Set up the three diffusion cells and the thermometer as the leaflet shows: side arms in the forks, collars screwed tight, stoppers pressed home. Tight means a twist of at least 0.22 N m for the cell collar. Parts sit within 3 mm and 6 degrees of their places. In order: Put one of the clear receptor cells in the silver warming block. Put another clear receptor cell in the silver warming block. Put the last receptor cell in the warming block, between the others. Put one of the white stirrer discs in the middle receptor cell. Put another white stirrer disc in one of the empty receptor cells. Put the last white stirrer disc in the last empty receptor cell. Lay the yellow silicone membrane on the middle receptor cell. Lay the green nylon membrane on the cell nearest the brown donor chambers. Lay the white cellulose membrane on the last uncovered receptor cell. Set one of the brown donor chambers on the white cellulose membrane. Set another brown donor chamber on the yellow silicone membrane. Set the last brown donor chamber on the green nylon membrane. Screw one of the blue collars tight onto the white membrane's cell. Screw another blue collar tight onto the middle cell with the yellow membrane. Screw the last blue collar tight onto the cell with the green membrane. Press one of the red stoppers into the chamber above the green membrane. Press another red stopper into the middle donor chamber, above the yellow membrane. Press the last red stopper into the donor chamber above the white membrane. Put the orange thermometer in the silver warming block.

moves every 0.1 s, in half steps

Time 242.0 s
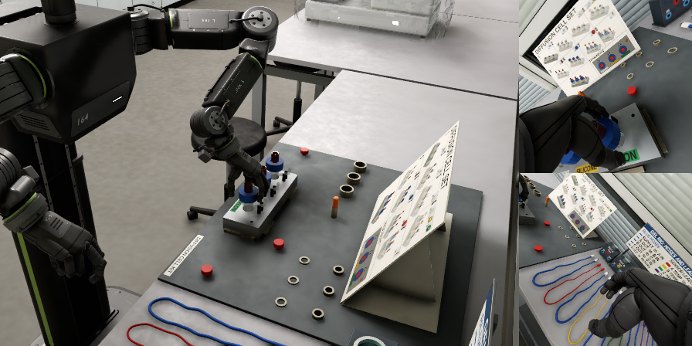C533 R431644400500600500599500484042t513512605i520566605m505567605r492533555l482533550e334612406 L496678503496600498400496505056t513495605i520427605m505426605r492467556l482467550e501598569

L515490516507348492500e471372296
L510488512507380492500e468420359
L506490508e477460417
L502494507503464497500e486482461
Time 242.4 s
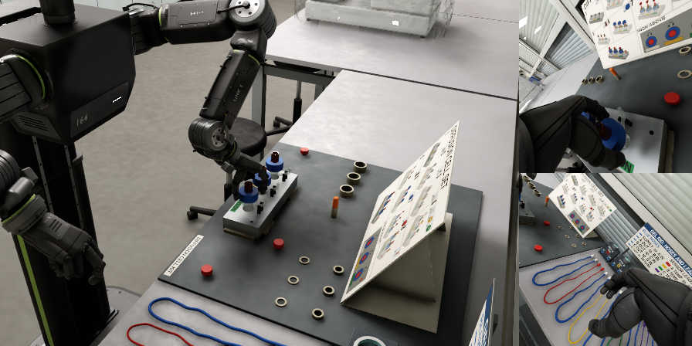C533 R430644399500600500599500484042t513512605i520566605m505567605r492533555l482533550e334612407 L497677504500600499415500448056t513495605i520427605m505426605r492467556l482467550e497583544

hold
hold
L499498502
hold
